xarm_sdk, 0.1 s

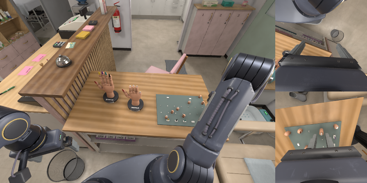R 315 -582 79, 0 0 -100, -93 36 0, 29. L 221 213 292, 0 0 -100, 0 100 0, 110. Camera 46 -22 738, 63 -18 -76, -27 -96 0
right.set_servo_cartesian([314.9, -582.0, 78.9, -179.9, 0.2, -110.8])
right.set_gripper_position(227)
left.set_servo_cartesian([220.5, 213.0, 291.9, 179.9, -0.1, -180.0])
left.set_gripper_position(850)

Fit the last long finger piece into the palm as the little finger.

right.set_servo_cartesian([314.6, -582.2, 71.1, -179.9, 0.2, -110.1])
left.set_servo_cartesian([220.6, 213.0, 291.9, 180.0, -0.1, -180.0])
